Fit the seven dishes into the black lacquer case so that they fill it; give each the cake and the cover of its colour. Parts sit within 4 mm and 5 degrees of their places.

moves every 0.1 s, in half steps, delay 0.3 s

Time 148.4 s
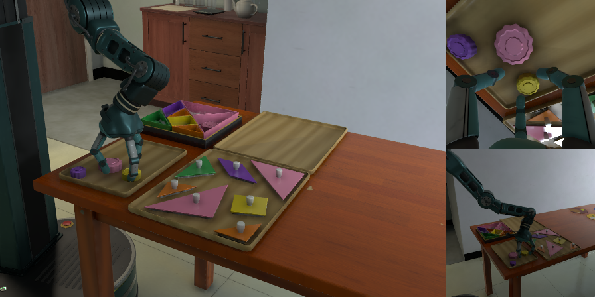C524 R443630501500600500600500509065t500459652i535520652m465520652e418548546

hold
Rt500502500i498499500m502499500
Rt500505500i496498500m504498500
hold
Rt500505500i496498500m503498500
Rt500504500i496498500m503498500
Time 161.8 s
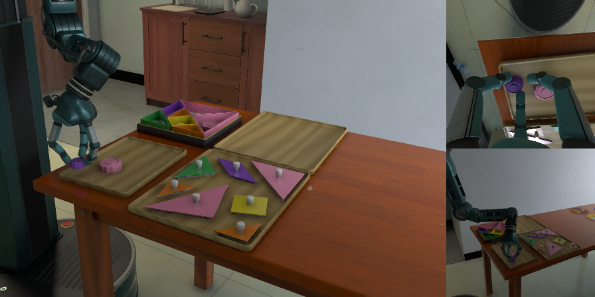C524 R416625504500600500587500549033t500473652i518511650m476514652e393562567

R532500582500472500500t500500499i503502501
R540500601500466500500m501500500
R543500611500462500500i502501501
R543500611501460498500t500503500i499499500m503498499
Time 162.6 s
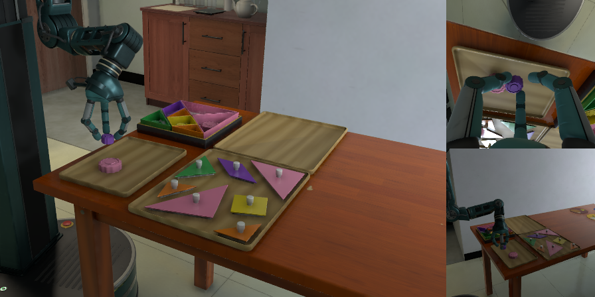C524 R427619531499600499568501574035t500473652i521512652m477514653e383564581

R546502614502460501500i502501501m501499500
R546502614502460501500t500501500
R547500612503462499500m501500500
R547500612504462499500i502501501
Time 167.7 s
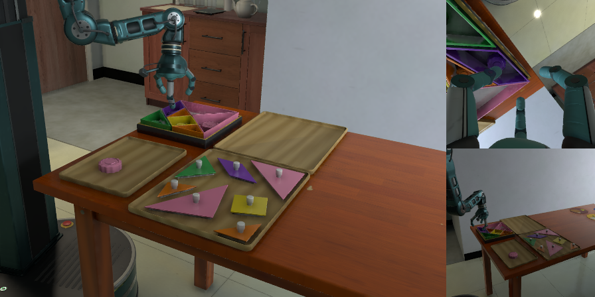C524 R461618614503592539505461592076t500454653i540523652m460523653e398563587

R500512500
hold
R502506501
R504504501
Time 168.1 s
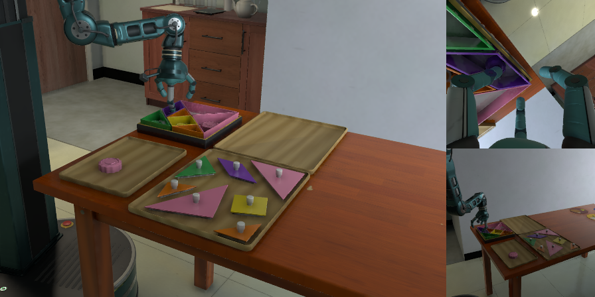C524 R462622615503591542506458591075t500455652i540523652m460523653e398563587

R504502501t500496501
hold
R502498501
R502490501t500496500
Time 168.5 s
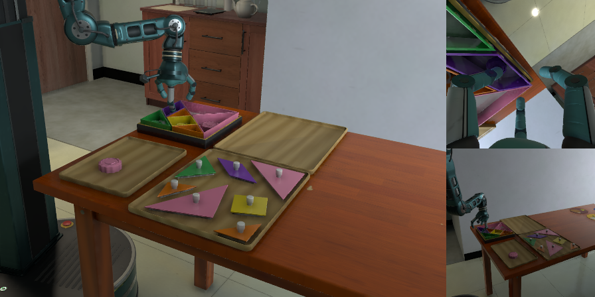C524 R462623615503591542506458591074t500456652i540523652m460523653e398563587

R500480500
R500474500t500500499
R498474499t500502500
R500482500
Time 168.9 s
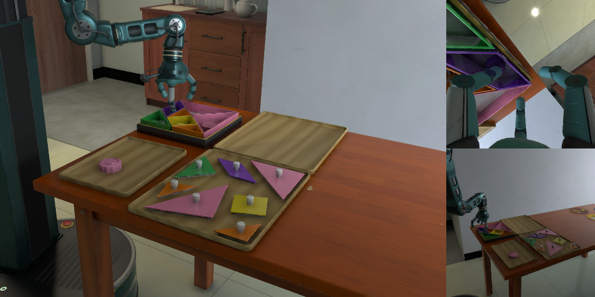C524 R462622615503591542506458591076t500454653i540523652m460523653e399562587

hold
hold
hold
R498500493t500499500i501501500m499501500
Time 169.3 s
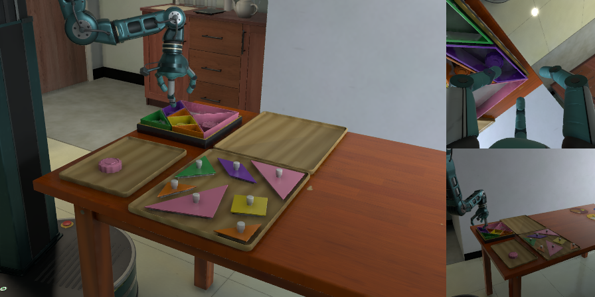C524 R462617615503591542506458591076t500453652i540523652m460523653e399562587

R494500481499498502500
R486500455496492505500
R479500429493488508500
R470502404490486511500
R467502390489482513500
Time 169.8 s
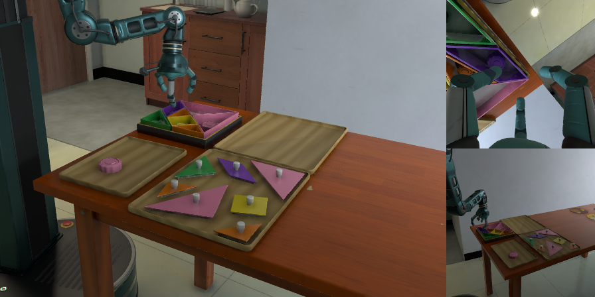C524 R462617613502591542506458591077t500453653i541523652m460523653e398563587

R466502386489482513500
R465502385489482513500
R465504385489482513500
R465504383489480513500
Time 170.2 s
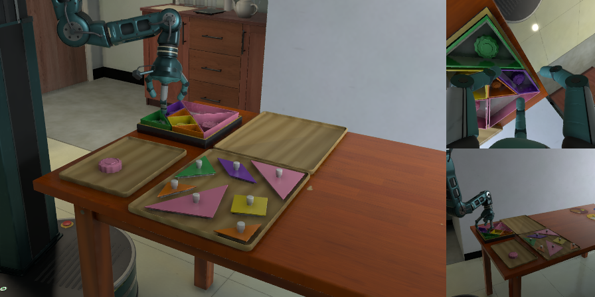C524 R455617594491593536499464593078t500453652i541524652m459524653e395563583

R465504383490480516500
R465502383490482516500
R467502384490482516500
R467504384492480516500
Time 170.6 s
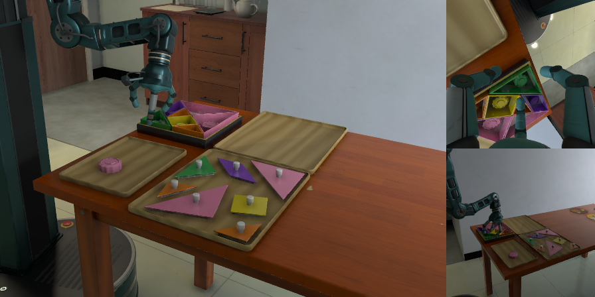C524 R447618569477593527489470595078t500453652i541524652m459524653e393564580

R467504384492480516500
R467502384492482516500
R468504389493482514500
R471506396495484515500
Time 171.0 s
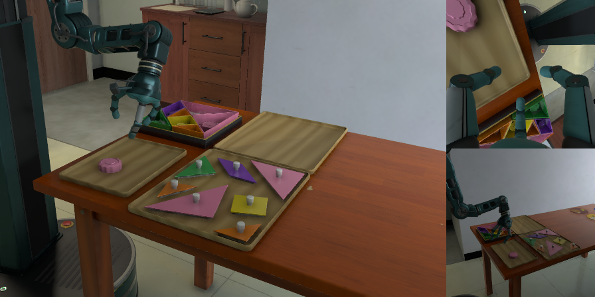C524 R439618544463591519480473594078t500453652i541524652m459524653e396563576

R478510420496488511500
R487512448495492507500
R494512476497494503500
R499508491
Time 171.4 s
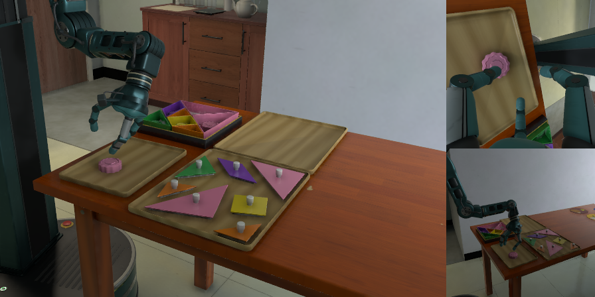C524 R432619523452587511472473592078t500453652i541524652m459524653e401561569

hold
hold
hold
R500504500
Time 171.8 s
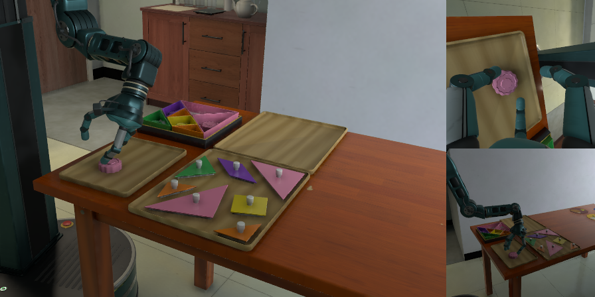C524 R428621513447585507469473591078t500453653i541524652m459524653e402560566

R500512500
R500524500
R500530500
R500526500
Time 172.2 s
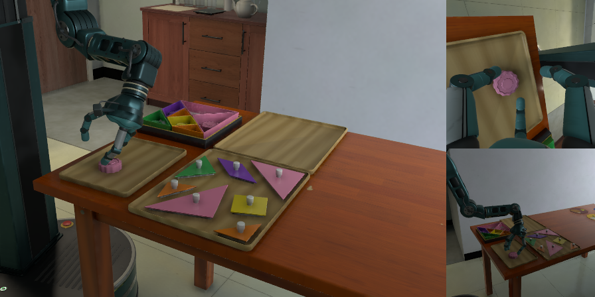C524 R429622513447585507468473591078t500453652i541524652m459524653e402560566

R500518500
hold
hold
hold
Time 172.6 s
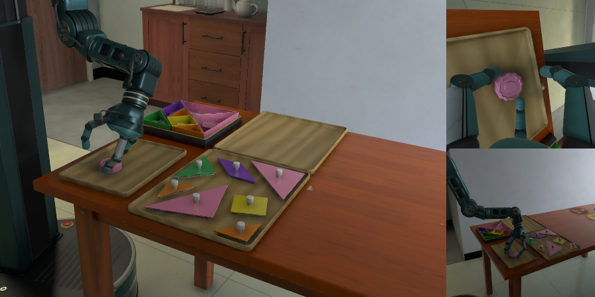C524 R429628513447585507468473591078t500453652i541524652m459524653e403560565

R500500500t500505500i496498500m505497500
hold
Rt500505500i496498500
Rt500505500i496498500m504497500
Rt500501500i499499500m502499499
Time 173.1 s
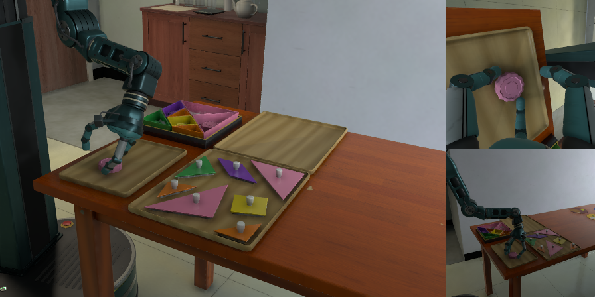C524 R429628513447585507468473591076t500454653i540523652m460523653e403560565

Rt500504499i495497499m507496498
R500496500t500504499i495497499
R500488500t500506499i495497499m507496499
R500472500i496498499
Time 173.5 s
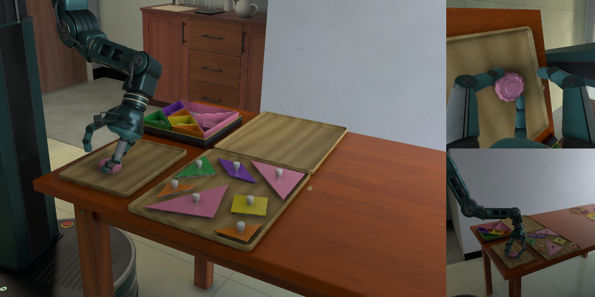C524 R429628513447585507468473591066t500459653i536521653m464521653e403560565

R500456500t500506499
R501454503
R501462504t500504499
R509476516501494496500i501500500m504497499
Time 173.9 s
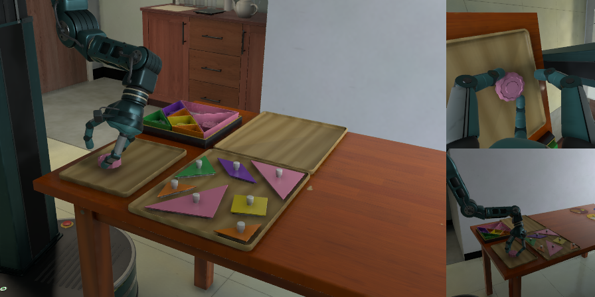C524 R429624513448585507468473591060t500460652i531518651m466520652e403560565

R520490533501486492500t500502500i502501501m503498500
R532496558502478488500
R546496580504470484500i502501501m502499500
R553498595504464482500t500501499i502501500m501499499
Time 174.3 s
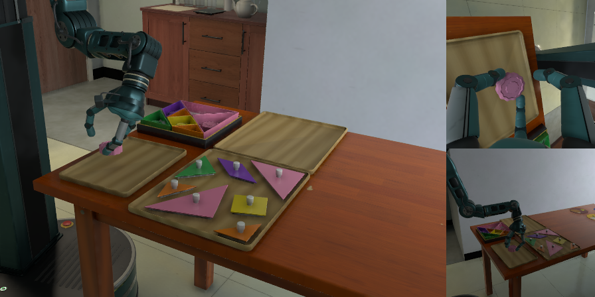C524 R430617515449586505465474590058t500461652i530517651m467519653e401561567

R556498599504462482500i502501500
R556498599503460486500i502501500m500499499
R557500601502460488500t500502500i499500500m502498499
R557500601501460492500t500504500i497498500m504497499
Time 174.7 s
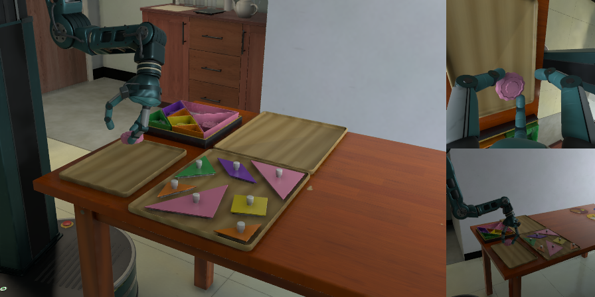C524 R439617530458591497445477581060t500460652i532518652m467519653e395563575

R559500602500460494500m505496499
R560500600497460497500t500505499i496498499m506496499
R561502603496460501500m505496499
R561502603495460502500t500503500i501500500m503498500
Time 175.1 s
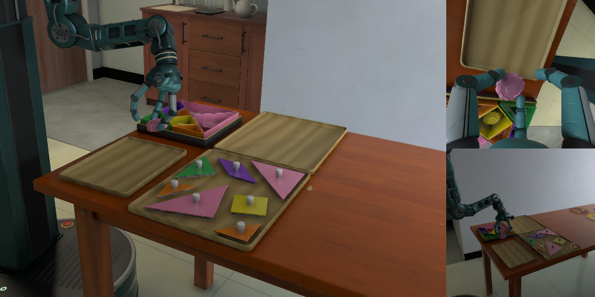C524 R453617553469594485420483557059t500461652i532518652m467519652e391564580

R560500600492460506500m502498500
R560500600491460507500t500502500i503502501m501498500
R558500599488460510500t500501500m501498500
R554500594488464510500m501499500
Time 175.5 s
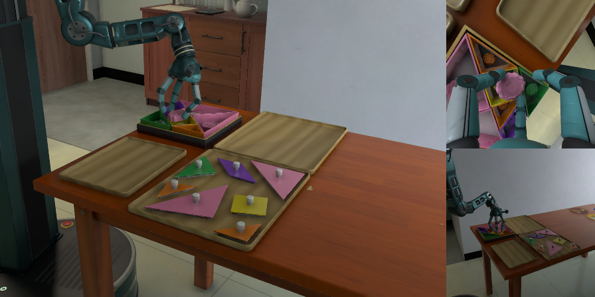C524 R467617575475593472406484531057t500462652i530517651m468519652e398563584

R548500581490470511500
R534500559492478510500i501501500
R519500535496488505500
R508500513499494502500
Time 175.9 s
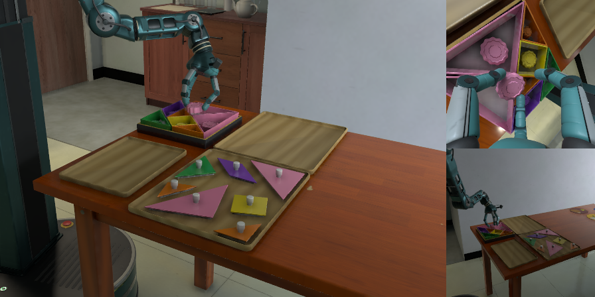C524 R479617595477587456403478506059t500462653i532518652m467519653e412558594

hold
R500498500
hold
hold
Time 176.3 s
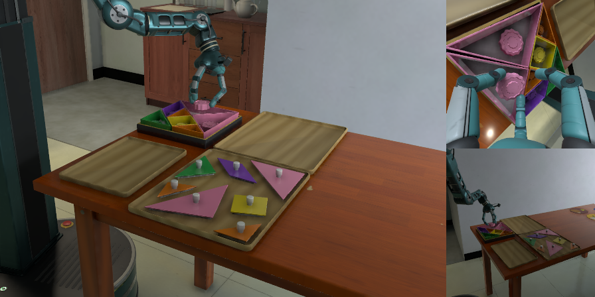C524 R483617601478584451404473498060t500462653i533519652m467519653e420553600

R500504500
R499508502
R499514502
R499520502
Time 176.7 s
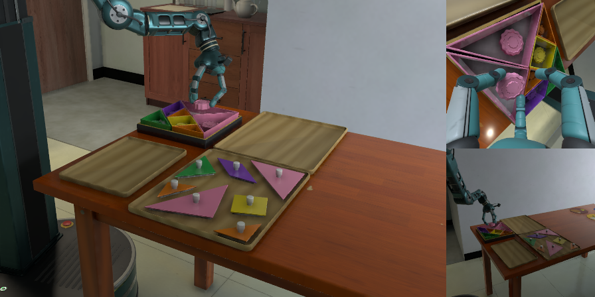C524 R483617601478585452404474498060t500462653i533519652m467519653e420553600

R499524502
R500526500503500499500
R500526500
R498524499
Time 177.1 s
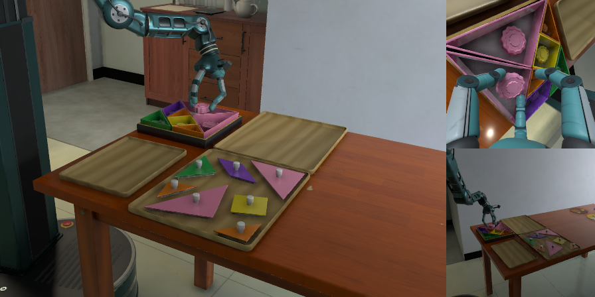C524 R483621601478585452404473498060t500462653i533519652m467519653e420553601

R500518500500500500500
R500510500
R502504501
hold
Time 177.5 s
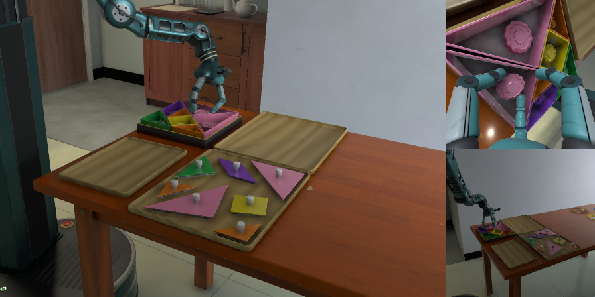C524 R483626601478585452404474498060t500462653i533519652m467519653e422552601

hold
hold
Rt500500499m501500500
R500498500t500501500
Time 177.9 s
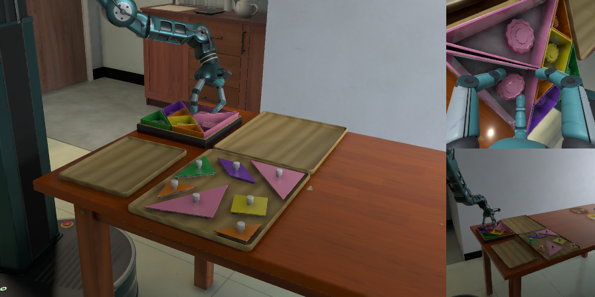C524 R483627602478585452404474498060t500462653i533519652m467519653e423551602

R500496500t500499500i501501500m499501500
R500494500t500498500i502501500m498501500
R500486500t500497500i503502500m497502500
R498478499t500497500i503502500m497502500
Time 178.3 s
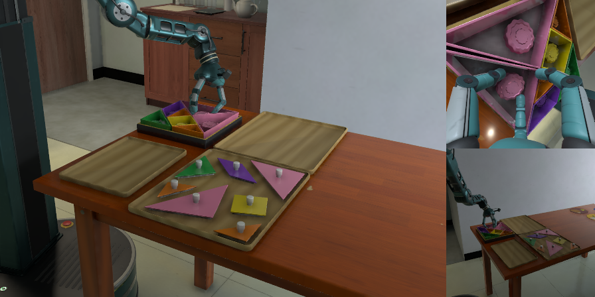C524 R483627602478585452404474498060t500461653i533519652m467519653e422552602

R498478499t500492500i507504500m493504500
R498482499
R501478498
R501476492501502498500
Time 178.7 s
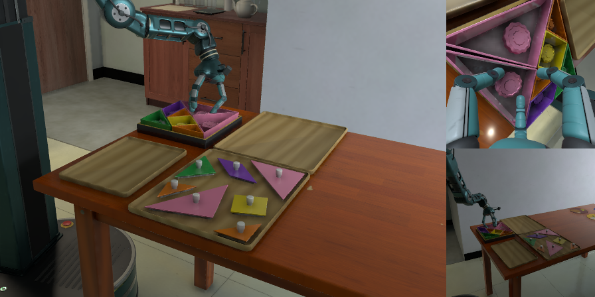C524 R483624602478585453404474498066t500459653i535520652m464521653e421552601

R498482470502508494500
R496492446503512491500
R496498418507518487500
R494498398508524484500
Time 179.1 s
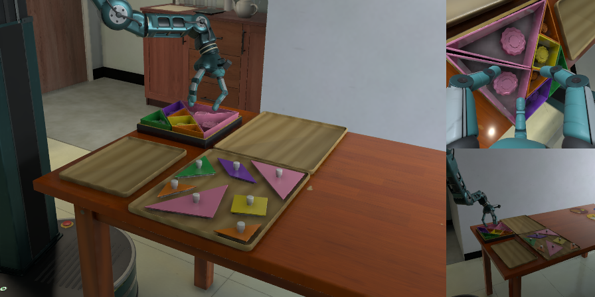C524 R483619600478586453403475499079t500452653i541524652m459524653e420553600

R494498387509528482500
R492500385509528482500
R492500385509528482500
R492500385509528482500
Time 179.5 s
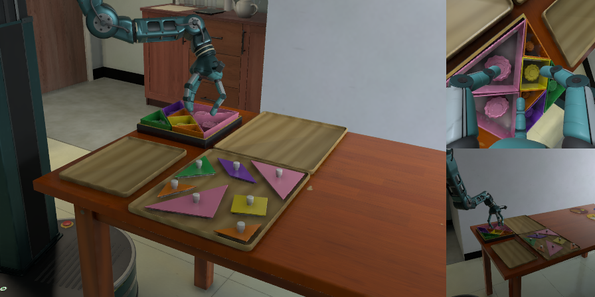C524 R481618582481590461402485513079t500452653i541524652m459524653e413558591

R493502383508528484500
R493502383509530486500
R495502383509530486500
R495502383509530486500
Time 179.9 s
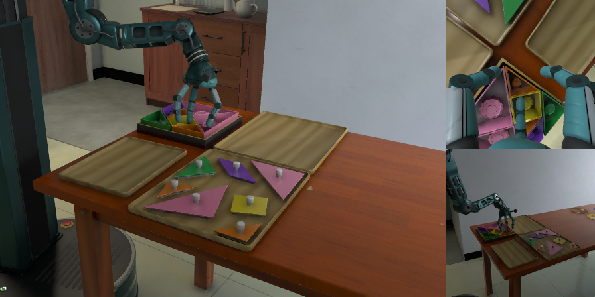C524 R480618557486595472406496533079t500452653i541524652m459524653e406561582

R492504385509530486500
R492504385508530488500
R492504385510530489500
R493504383510530489500
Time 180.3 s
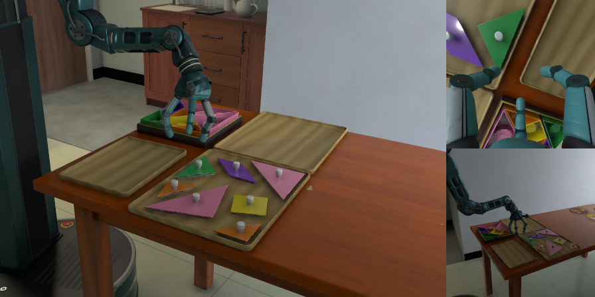C524 R478619532491598482416502554079t500452653i541524652m459524653e406561575

R494504385510530491500
R494504387511530493500
R493504400511528493500
R495502420506522494500
